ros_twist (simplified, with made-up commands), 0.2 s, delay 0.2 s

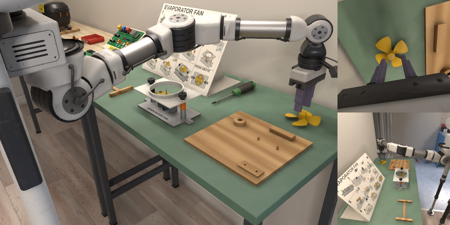R 860 -203 44, -1 0 -100, -100 -6 1, 37. Base. Camera 96 -648 483, 48 73 -48, 82 -57 -6

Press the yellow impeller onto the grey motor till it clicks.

twist: {linear: {x: 0.001, y: -0.002, z: -0.045}, angular: {x: 0.00, y: 0.00, z: 0.00}}
gripper: {position: 0.037}
cmd_vel: {linear: {x: 0.000, y: 0.000}, angular: {z: 0.00}}
